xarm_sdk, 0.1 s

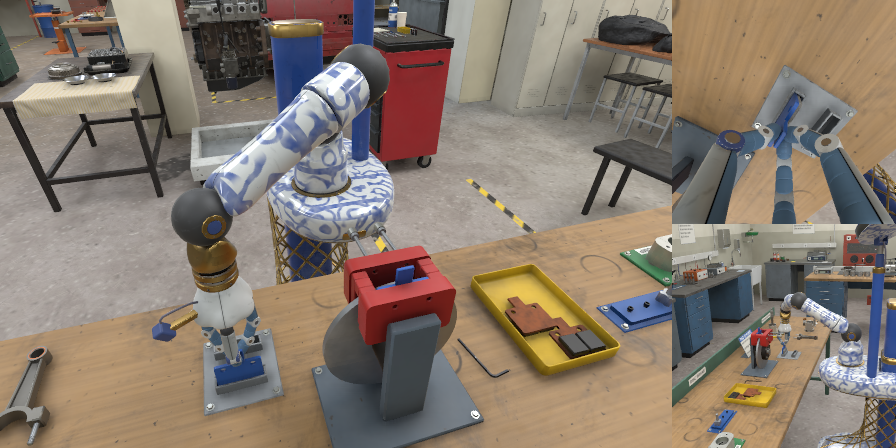R 523 -264 86, 6 1 -100, -100 0 -6, 2, tips 0 -12 146, 5 4 146, -7 4 145. Base. Camera 956 -216 608, -79 23 -56, 28 96 -1
arm.set_servo_cartesian([523.4, -264.1, 86.1, -176.6, 0.3, -90.0])
arm.set_gripper_position(9)
arm.move_thumb(0.0, -12.3, 146.2)
arm.move_index(4.5, 3.8, 145.8)
arm.move_middle(-7.0, 4.2, 144.8)
base.move(0.0, 0.0, 0.0)

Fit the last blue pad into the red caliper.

arm.set_servo_cartesian([523.4, -264.1, 86.5, -176.5, 0.3, -90.0])
arm.set_gripper_position(242)
arm.move_thumb(0.0, 20.7, 121.2)
arm.move_index(-30.5, -18.2, 105.8)
arm.move_middle(29.0, -16.8, 106.8)
